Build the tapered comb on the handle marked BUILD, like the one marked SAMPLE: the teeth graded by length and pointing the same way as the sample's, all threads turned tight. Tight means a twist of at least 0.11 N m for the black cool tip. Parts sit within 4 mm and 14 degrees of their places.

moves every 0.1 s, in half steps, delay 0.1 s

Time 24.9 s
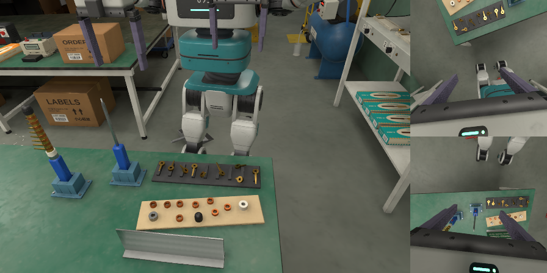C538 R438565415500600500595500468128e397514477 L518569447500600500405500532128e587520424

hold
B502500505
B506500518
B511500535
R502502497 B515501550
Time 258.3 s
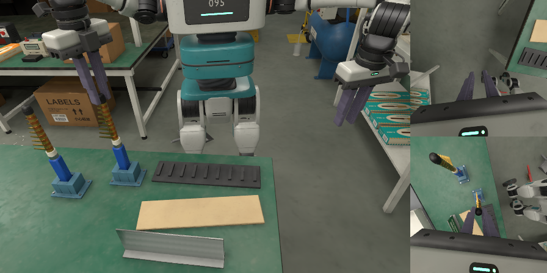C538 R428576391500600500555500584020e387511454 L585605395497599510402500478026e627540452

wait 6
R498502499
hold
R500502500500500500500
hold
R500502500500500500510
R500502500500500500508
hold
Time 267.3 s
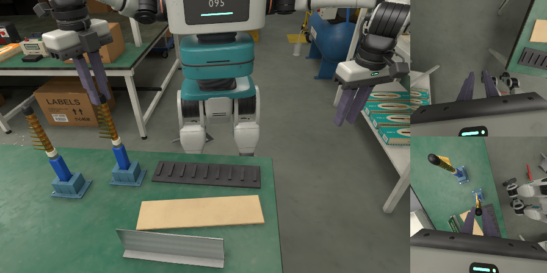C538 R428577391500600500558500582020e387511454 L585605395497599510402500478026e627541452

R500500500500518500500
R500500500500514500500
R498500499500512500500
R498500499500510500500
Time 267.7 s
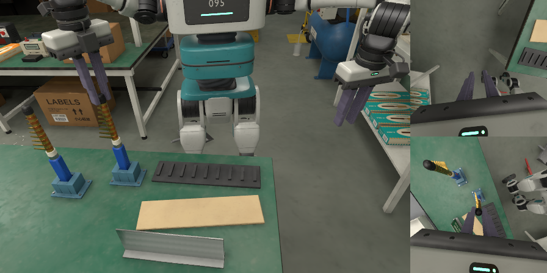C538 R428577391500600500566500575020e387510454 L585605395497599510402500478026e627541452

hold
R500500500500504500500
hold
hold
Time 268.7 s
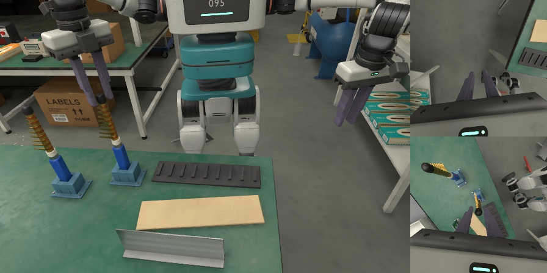C538 R428577391500600500568500574034e387510454 L585605395497599510402500478026e627541452

R500490500
R500476500
R496456502500494500500
R486436505500484500500
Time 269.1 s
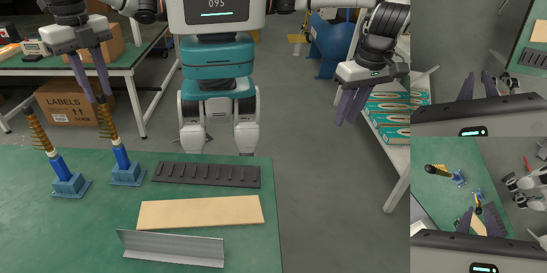C538 R428571391500600500567500575034e387509454 L585605395497599510402500478026e627541452

R470434510500474500500e495484521
R450448518500466500500
R436466523500464500500
R431478524500464500500
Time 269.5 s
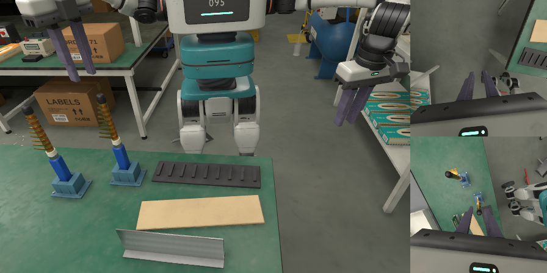C538 R418560395500600500547500588034e384508460 L585605395497599510402500478026e627540452

R437484521500472500500
R454488516500484500500
R473492510
R489496505
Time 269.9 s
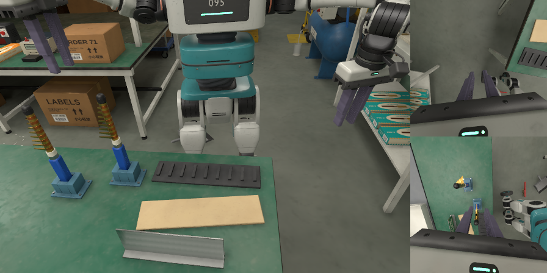C538 R407557399501600500534500594034e379512465 L585605395497599510402500478026e627540452

R497498500
hold
hold
hold
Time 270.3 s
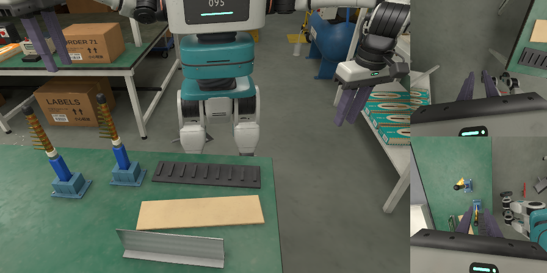C538 R407557399501600500535500594034e379512465 L585605395497599510402500478026e627540452

hold
hold
hold
hold
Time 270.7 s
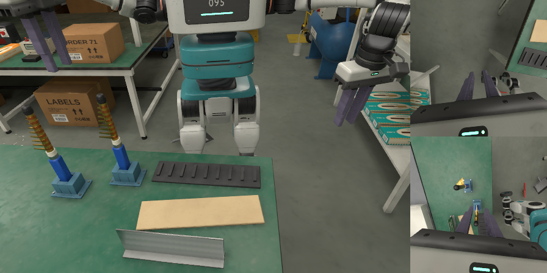C538 R407557399500600500535500594034e379511465 L585605395497599510402500478026e627540452

done
